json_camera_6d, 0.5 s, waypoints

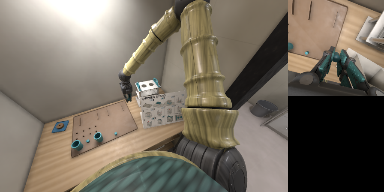R -136 24 827, -1 73 69, 90 -30 32, 18. Base. Head -36 43. Camera 829, 0 -73 -68
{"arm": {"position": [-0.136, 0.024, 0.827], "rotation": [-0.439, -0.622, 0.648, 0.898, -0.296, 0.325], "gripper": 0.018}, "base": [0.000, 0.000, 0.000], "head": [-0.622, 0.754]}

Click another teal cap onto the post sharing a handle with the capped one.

{"arm": {"position": [0.008, -0.086, 0.871], "rotation": [-0.373, -0.634, 0.677, 0.928, -0.254, 0.273], "gripper": 0.000}, "base": [0.000, 0.000, 0.000], "head": [-0.620, 0.753]}
